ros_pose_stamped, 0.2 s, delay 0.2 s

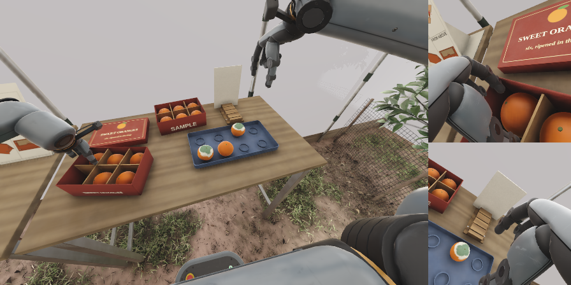R 524 -243 334, 0 0 -100, 100 -1 0, 43, tips 17 6 124, 27 86 125, 6 44 75, -13 40 67. L 543 375 79, 0 -1 -100, -74 -67 1, 43, tips 16 -4 124, 27 -83 125, 6 -44 63, -13 -42 56. Base. Head -12 47. Camera 128 -16 506, 67 -14 -73, -20 -98 0
right_pose: {position: {x: 0.5235, y: -0.2429, z: 0.3338}, orientation: {x: -0.709, y: -0.705, z: 0.002, w: 0.000}}
right_gripper: {position: 0.0429}
right_thumb: {thumb_x: 0.0166, thumb_y: 0.0058, thumb_z: 0.1238}
right_index: {index_x: 0.0272, index_y: 0.0865, index_z: 0.1251}
right_middle: {middle_x: 0.0056, middle_y: 0.0439, middle_z: 0.0747}
right_ring: {ring_x: -0.0131, ring_y: 0.0403, ring_z: 0.0666}
left_pose: {position: {x: 0.5433, y: 0.3755, z: 0.0792}, orientation: {x: 0.914, y: -0.406, z: 0.000, w: 0.004}}
left_gripper: {position: 0.0427}
left_thumb: {thumb_x: 0.0160, thumb_y: -0.0042, thumb_z: 0.1238}
left_index: {index_x: 0.0269, index_y: -0.0831, index_z: 0.1245}
left_middle: {middle_x: 0.0056, middle_y: -0.0437, middle_z: 0.0633}
left_ring: {ring_x: -0.0135, ring_y: -0.0417, ring_z: 0.0564}
base: {forward: 0.0000, left: 0.0000, turn_left: 0.000}
head: {pan: -0.202, tilt: 0.816}

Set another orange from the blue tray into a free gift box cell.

right_pose: {position: {x: 0.5241, y: -0.2431, z: 0.3336}, orientation: {x: -0.709, y: -0.705, z: 0.002, w: 0.000}}
right_gripper: {position: 0.0430}
right_thumb: {thumb_x: 0.0165, thumb_y: 0.0060, thumb_z: 0.1238}
right_index: {index_x: 0.0268, index_y: 0.0867, index_z: 0.1251}
right_middle: {middle_x: 0.0056, middle_y: 0.0439, middle_z: 0.0748}
right_ring: {ring_x: -0.0132, ring_y: 0.0403, ring_z: 0.0667}
left_pose: {position: {x: 0.5434, y: 0.3748, z: 0.1228}, orientation: {x: 0.912, y: -0.410, z: 0.000, w: 0.005}}
left_gripper: {position: 0.0466}
left_thumb: {thumb_x: 0.0160, thumb_y: -0.0022, thumb_z: 0.1238}
left_index: {index_x: 0.0269, index_y: -0.0881, index_z: 0.1245}
left_middle: {middle_x: 0.0056, middle_y: -0.0437, middle_z: 0.0663}
left_ring: {ring_x: -0.0135, ring_y: -0.0417, ring_z: 0.0584}
